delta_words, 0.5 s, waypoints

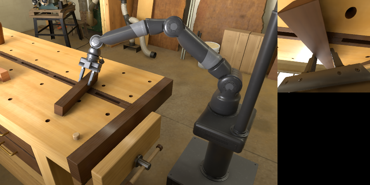R -293 598 1024, -34 84 -41, 93 23 -30, 45. Camera 1585, 0 55 84, 100 0 0

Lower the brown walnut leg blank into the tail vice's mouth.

R right 6 down 2 near 2 tipright 1 open 16
